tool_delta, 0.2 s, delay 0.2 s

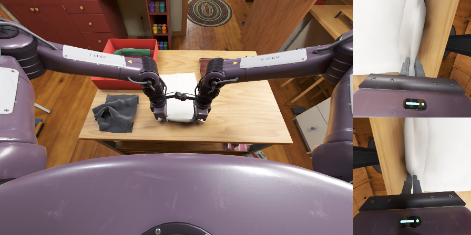R 91 573 288, -14 98 -12, 0 12 99, 5. L -57 573 296, 14 98 -12, 1 -12 -99, 13. Base. Head 0 63. Camera 603, 0 89 46, 100 0 0

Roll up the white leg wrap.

R502512493530500504501 L500489493470500496498 B500500500 E500500
